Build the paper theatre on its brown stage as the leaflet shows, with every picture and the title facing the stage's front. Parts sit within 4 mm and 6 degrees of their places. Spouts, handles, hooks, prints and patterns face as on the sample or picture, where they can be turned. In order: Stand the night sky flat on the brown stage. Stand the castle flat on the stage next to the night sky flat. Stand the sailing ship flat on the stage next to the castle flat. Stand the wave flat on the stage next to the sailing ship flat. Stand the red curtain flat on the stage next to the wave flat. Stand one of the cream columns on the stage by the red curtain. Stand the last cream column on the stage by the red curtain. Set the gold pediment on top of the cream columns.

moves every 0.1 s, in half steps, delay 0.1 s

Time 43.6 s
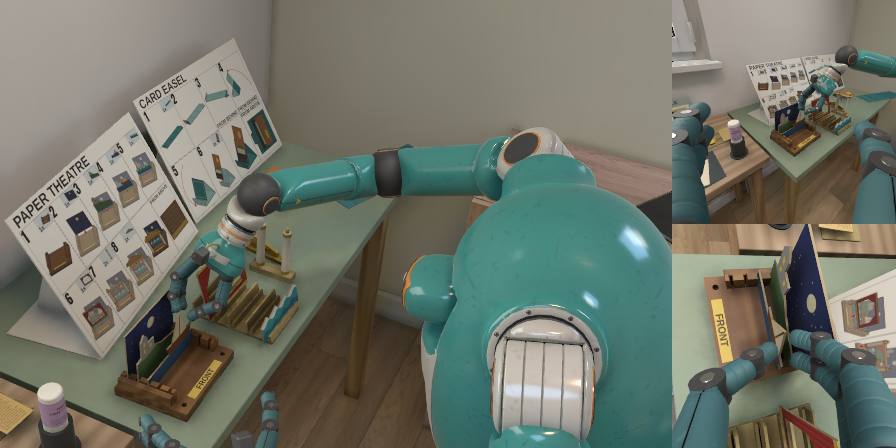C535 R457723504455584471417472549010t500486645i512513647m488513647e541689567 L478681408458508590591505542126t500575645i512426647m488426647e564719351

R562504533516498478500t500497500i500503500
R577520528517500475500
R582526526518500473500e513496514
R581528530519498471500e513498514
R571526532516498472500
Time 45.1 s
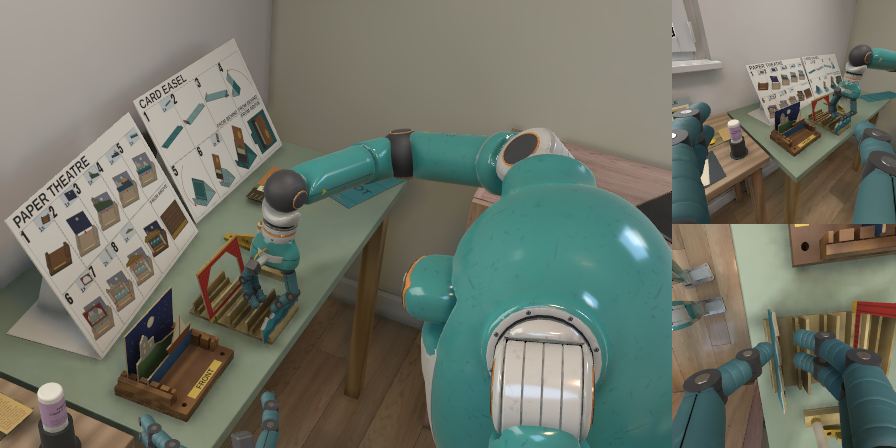C535 R489733521491599496410493542017t500482646i512517647m488516647e548684576 L478681408458508590591505542126t500575645i512426647m488426647e564719351

R504530495t500503499i500497499m500497499
R506530496t500503500i500497500m500497500
R505526498t500503499i500497499m500497499
R503518499t500501500i500499500m500499500
Rt500503499i500497499m500498499
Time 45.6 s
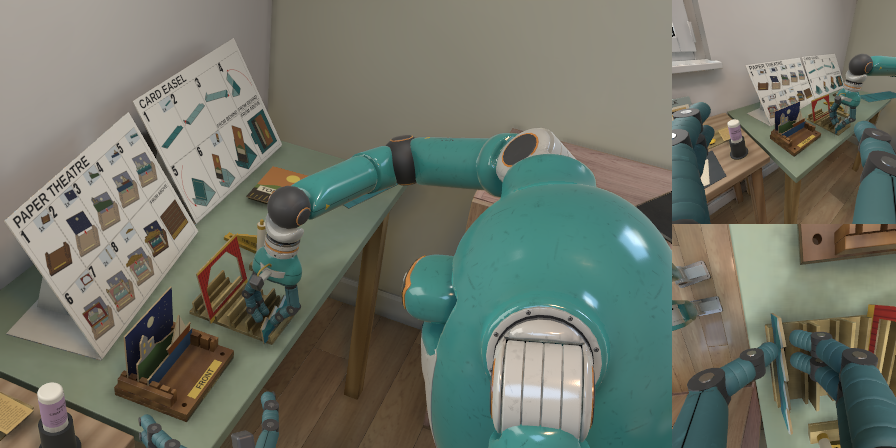C535 R490740520490599497410492542009t500487645i512513646m488512646e549687576 L478681408458508590591505542126t500575645i512426647m488426647e564720351

R500502500t500500501i500501500m500500501
Rt500502501i500497501m500497501
Rt500503501i500496501m500496501
Rt500505500m500495500
Rt500506500i500494500m500494500
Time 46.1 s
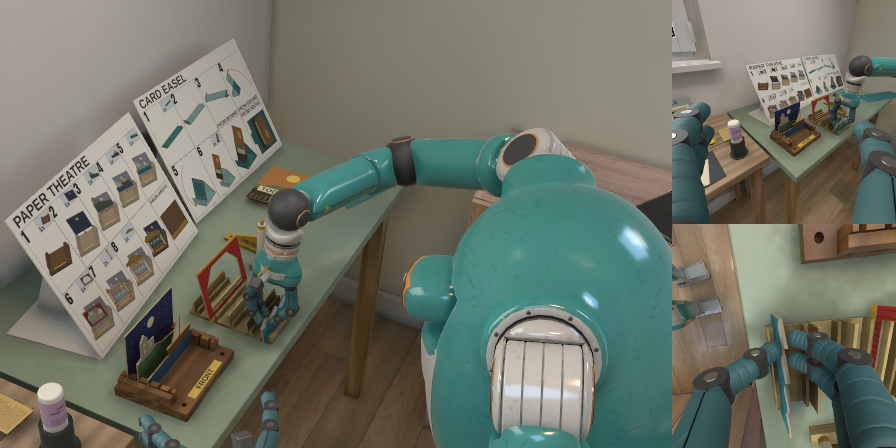C535 R490741520490599497410492542004t500489646i512510647m488510647e549687576 L478681408458508590591505542126t500575645i512426647m488426647e564720351

Rt500502499i500498499m500498499
Rt500505497i500496498m500496498
Rt500509495i500493496m500493496
Rt500511494i500493496m500493496
Rt500511495i500493497m500492497
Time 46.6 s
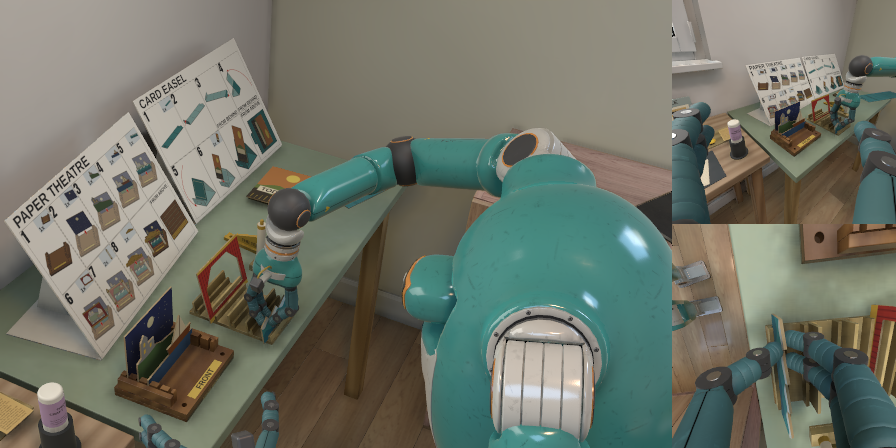C535 R490741520490599497410492542000t500491645i512507646m488507646e549687576 L478681408458508590591505542126t500575645i512426647m488426647e564720351

hold
R497494501
R497486501
R497476501
R497470497
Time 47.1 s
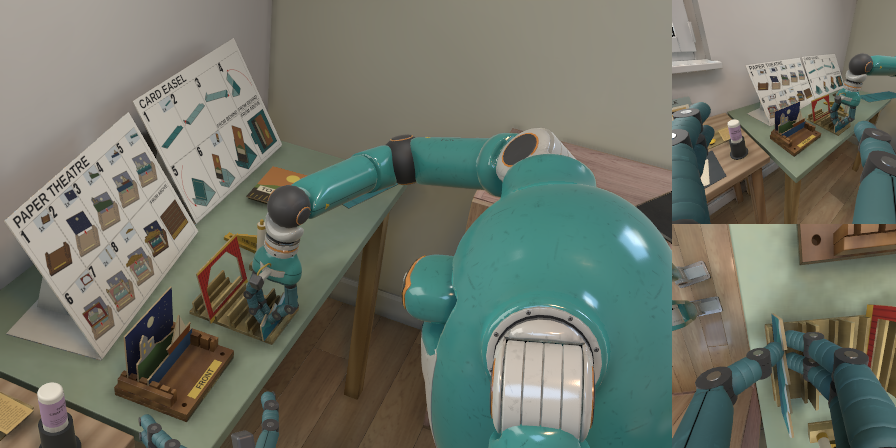C535 R489738520490599497410492542000t500492645i512507646m488507647e549686576 L478681408458508590591505542126t500575645i512426647m488426647e564720351

R490468487502498501500
R479466474503496503500
R464470457503498503500
R453478441504498506500
R441484429506498507500e437502432
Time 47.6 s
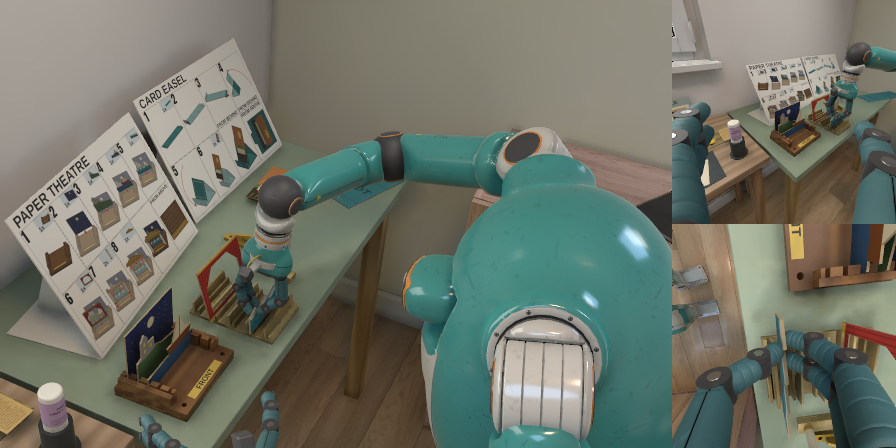C535 R482730512487599499409488540000t500492645i512507646m488507647e539683569 L478681408458508590591505542126t500575645i512426647m488426647e564720351

R432488419507498509500
R428490418507498509500
R428490418507498509500
R431492421505498509500
R436498430505498509500
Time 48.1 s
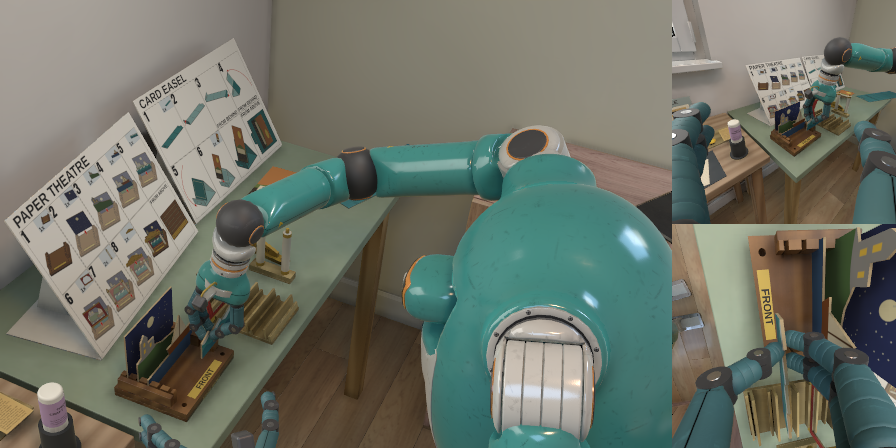C535 R465727492480598504410480538000t500492645i512507646m488507647e525681551 L478681408458508590591505542126t500575645i512426647m488426647e564719351

R446502447503498508500
R462508462501498507500
R474512480502500505500
R486514492
R492508499
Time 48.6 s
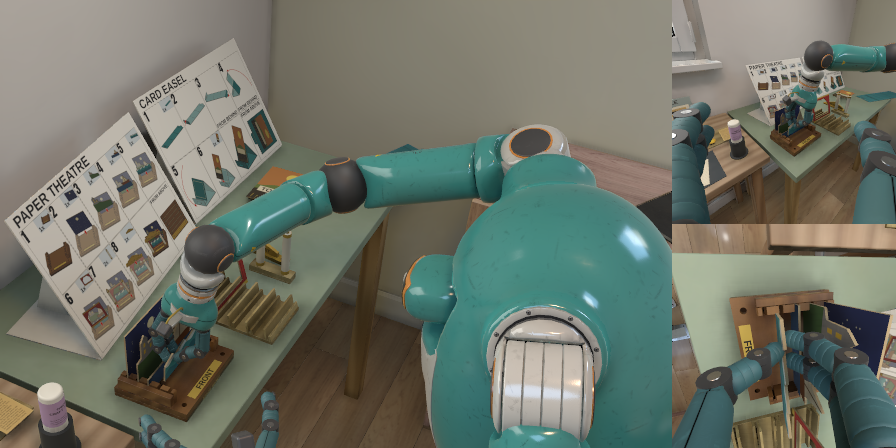C535 R454729481475597507410474537000t500492645i512507646m488507647e518678535 L478681408458508590591505542126t500575645i512426647m488426647e564719351

hold
R500500500
hold
hold
hold
R499502502501498503500
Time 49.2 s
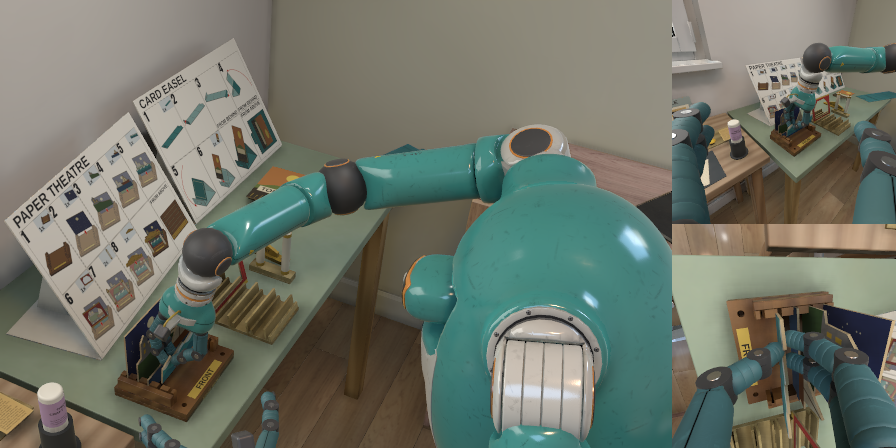C535 R453729481475597507411474537000t500492645i512507646m488507647e518678534 L478681408458508590591505542126t500575645i512426647m488426647e564719351

R497506501502498505500
R497508501504498506500e503512497
R498508499505500504500t500509496m500491496
R500506500503500503500
hold
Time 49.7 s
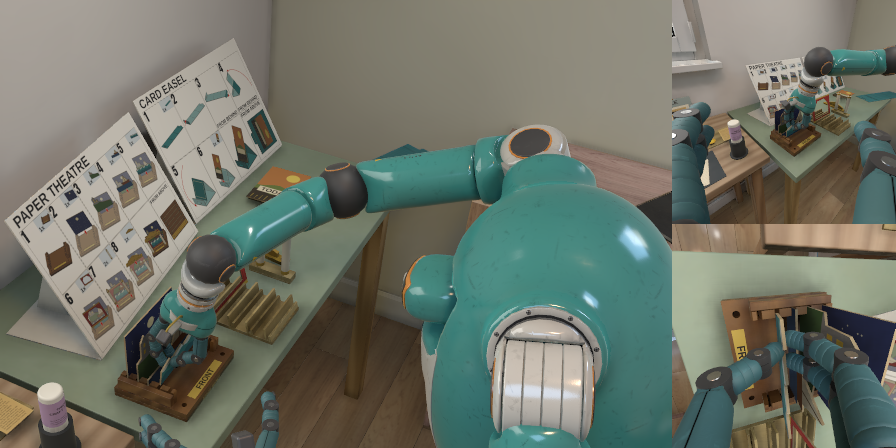C535 R453731481471595509411470535000t500492645i512507646m488507646e518680534 L478681408458508590591505542126t500575645i512426647m488426647e564719351

R500500500
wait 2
R498500499499498497500
R498498499499496497500
R498498499499498497500
hold
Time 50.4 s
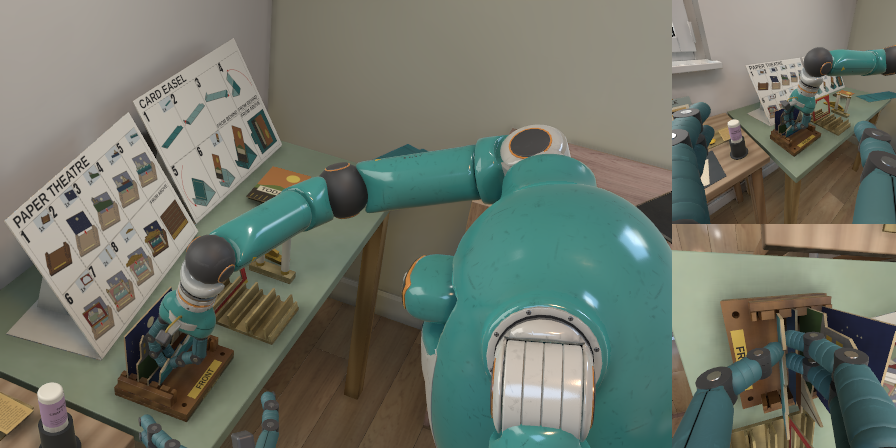C535 R453731481472595508411470534000t500491645i512507646m488506646e518680534 L478681408458508590591505542126t500575645i512426647m488426647e564719351

hold
hold
R502504501
R501506503500498500500
R499508502
R499510502
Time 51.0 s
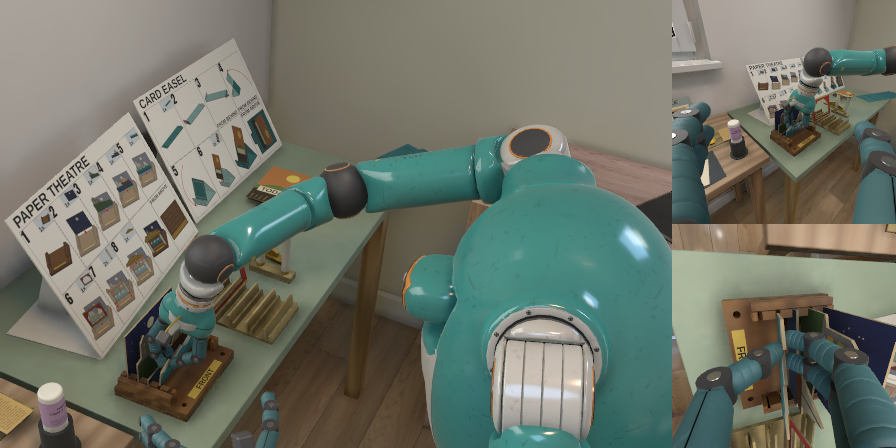C535 R453731481472596508410471533000t500491645i512507646m488506646e518680534 L478681408458508590591505542126t500575645i512426647m488426647e564719351

R500510500
R498508499
R497506497
R499506497
R499506497500500504500
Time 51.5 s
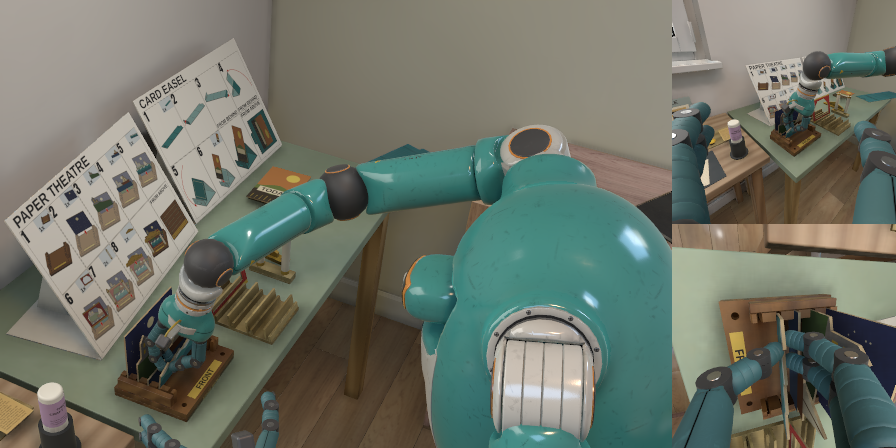C535 R452734481472596508410471533000t500491645i512507646m488506646e518680533 L478681408458508590591505542126t500575645i512426647m488426647e564719351

R500508500499500508500
R501510503499500513500
R501512503502502516500
R501514503502502516500
R499514502501500513500
